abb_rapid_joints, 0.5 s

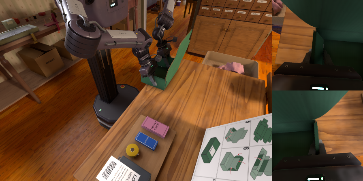R joints 73 40 -107 115 -59 -50 -23, 438 -120 794, 47 -1 -88, -1 -100 1, 9. L joints 62 38 -94 113 -63 -55 -29, 439 94 793, 47 -1 -88, -1 -100 1, 36. Torso joints 721. Base. Camera 655 -658 1324, -38 58 -72, 86 51 -4
T_ROB_R: MoveAbsJ [73.1,39.5,-106.7,114.9,-58.6,-50.1,-23.2], vmax, fine, tool0;
T_ROB_R: g_MoveTo 8.7;
T_ROB_L: MoveAbsJ [61.7,38.1,-93.6,112.5,-62.9,-54.6,-28.7], vmax, fine, tool0;
T_ROB_L: g_MoveTo 35.7;
Set_torso [721.2];
Set_base [0.0,0.0,0.0];

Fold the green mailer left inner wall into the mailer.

T_ROB_R: MoveAbsJ [73.2,40.0,-106.7,115.2,-57.8,-49.8,-23.8], vmax, fine, tool0;
T_ROB_R: g_MoveTo 4.0;
T_ROB_L: MoveAbsJ [61.9,39.6,-93.7,113.3,-62.4,-54.0,-29.6], vmax, fine, tool0;
T_ROB_L: g_MoveTo 9.8;
